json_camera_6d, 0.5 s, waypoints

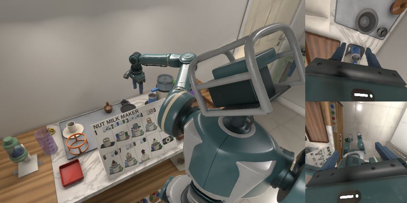R 531 -77 611, 0 79 62, 75 41 -52, 110. L -92 -77 1155, 1 79 62, -59 -49 64, 60. Base. Camera 1734, 0 -79 -62
{"right": {"position": [0.531, -0.077, 0.611], "rotation": [0.662, -0.461, 0.591, 0.750, 0.409, -0.521], "gripper": 0.110}, "left": {"position": [-0.092, -0.077, 1.155], "rotation": [-0.810, 0.370, -0.455, -0.587, -0.493, 0.642], "gripper": 0.060}, "base": [0.000, 0.000, 0.000]}

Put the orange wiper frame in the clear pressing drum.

{"right": {"position": [0.531, -0.077, 0.611], "rotation": [0.662, -0.461, 0.591, 0.750, 0.409, -0.521], "gripper": 0.110}, "left": {"position": [-0.233, 0.038, 1.093], "rotation": [-0.769, 0.397, -0.501, -0.639, -0.471, 0.608], "gripper": 0.060}, "base": [0.000, 0.000, 0.000]}
